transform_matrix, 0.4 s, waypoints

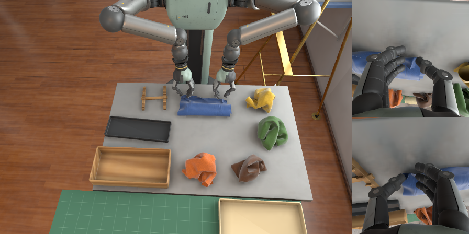R 442 -51 813, 28 9 -96, -2 100 9, 20, tips 0 -20 145, 23 18 147, 0 18 146, -23 18 146. L 443 141 811, 29 -9 -95, 5 100 -8, 21, tips 0 20 145, 23 -18 147, 0 -18 146, -23 -18 147. Base. Camera 1269 -16 1870, -54 -6 -84, -5 100 -4
right matrix: -0.960 -0.019 0.280 0.442 0.008 0.996 0.094 -0.051 -0.281 0.093 -0.955 0.813; gripper: 0.020; thumb: 0.000 -0.020 0.145; index: 0.023 0.018 0.147; middle: 0.000 0.018 0.146; ring: -0.023 0.018 0.146
left matrix: -0.954 0.047 0.295 0.443 0.022 0.996 -0.089 0.141 -0.298 -0.079 -0.951 0.811; gripper: 0.021; thumb: 0.000 0.020 0.145; index: 0.023 -0.018 0.147; middle: 0.000 -0.018 0.146; ring: -0.023 -0.018 0.147
base: 0.000 0.000 0.000

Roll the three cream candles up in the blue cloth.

right matrix: -0.995 -0.055 0.087 0.428 -0.050 0.997 0.060 -0.050 -0.090 0.055 -0.994 0.823; gripper: 0.024; thumb: 0.000 -0.022 0.145; index: 0.023 0.020 0.147; middle: 0.000 0.020 0.146; ring: -0.023 0.020 0.146
left matrix: -0.993 0.068 0.093 0.428 0.062 0.996 -0.058 0.150 -0.096 -0.052 -0.994 0.823; middle: 0.000 -0.019 0.146
